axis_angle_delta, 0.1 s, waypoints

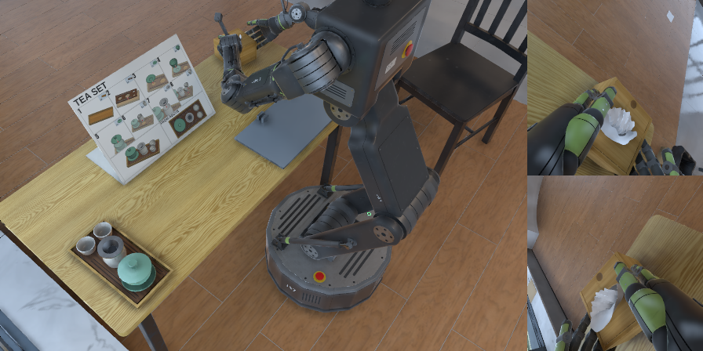R 576 -170 124, 42 87 -25, 59 -47 -65, 33, tips 56 104 74, 27 146 93, 4 157 98, -18 147 95, -40 123 86. L 581 -157 120, 5 -96 -26, -72 -21 66, 32, tips 56 -104 75, 27 -145 94, 4 -156 99, -18 -147 95, -40 -123 84. Base. Camera -389 954 1158, 38 -49 -78, -78 -62 1

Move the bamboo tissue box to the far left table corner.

right position: 0.0 1.3 0.5; rotation: 0.78 -0.11 0.61 3.4; gripper: 1.7; thumb: 0.1 0.0 0.0; index: 0.1 -0.8 0.8; middle: 0.0 -1.0 1.1; ring: 0.1 -0.6 0.7; little: -0.1 0.2 -0.5
left position: -0.8 -1.2 0.6; rotation: -0.83 0.23 -0.51 4.1; gripper: 1.7; thumb: 0.0 0.0 0.0; index: 0.0 0.4 0.5; middle: -0.1 0.8 0.8; ring: -0.1 0.6 0.7; little: 0.0 0.0 0.1
base: 0.0 0.0 0.0
